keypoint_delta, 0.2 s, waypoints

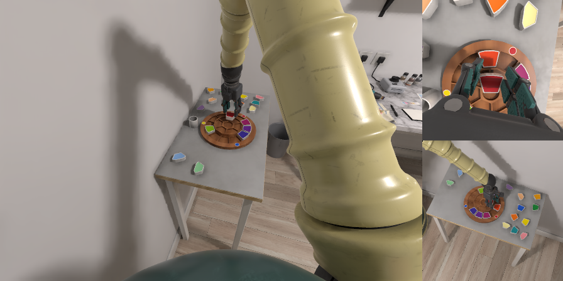R 102 527 754, 10 98 15, 83 0 -55, 48. Base. Camera 608, 0 70 71, 100 0 0

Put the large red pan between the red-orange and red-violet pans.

R532503517529499503493499486 B500500500
